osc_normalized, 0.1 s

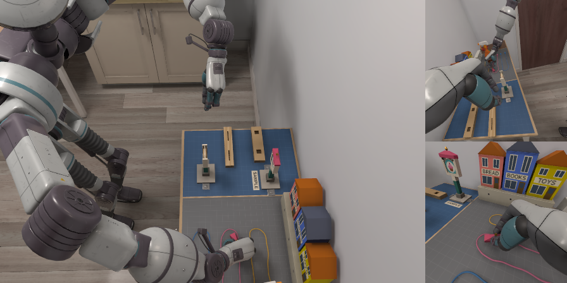R 739 -380 27, -10 45 -89, 97 24 1, 0, tips 22 44 153, 24 72 155, 9 54 89. L 574 42 252, -21 -20 -96, -38 92 -11, 4, tips 21 -41 153, 24 -76 155, 9 -54 93. Base. Camera 708 -747 1220, -8 54 -84, 99 14 0

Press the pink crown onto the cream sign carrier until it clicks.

[0.000, 0.000, 0.000, 0.000, 0.000, 0.000, 1.00, 0.000, 0.000, 0.000, 0.000, 0.000, 0.000, 0.000, 0.000, 0.000, 0.000, 0.000, 0.000, 0.000, 0.000, 0.000, 0.93, 0.000, 0.000, 0.000, 0.000, 0.000, 0.000, 0.000, 0.000, 0.000, 0.000, 0.000, 0.000]
